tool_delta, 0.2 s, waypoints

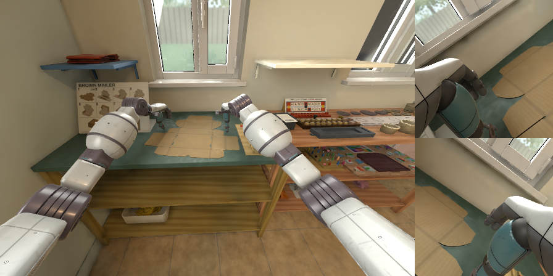R 110 385 802, -2 93 37, -8 -37 93, 115, tips 21 -10 153, 30 126 155, 6 126 154. L -259 392 810, 10 93 36, -24 38 -89, 64, tips 22 -16 153, 30 -100 154, 6 -101 155. Base. Head -3 33. Camera 444, 0 54 84, 100 0 0

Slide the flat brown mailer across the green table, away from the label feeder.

R507484516500500500501t500500500i500500500m500501500 L509518517499500500501t500500500i500501500m500499500 B500500500 E500501
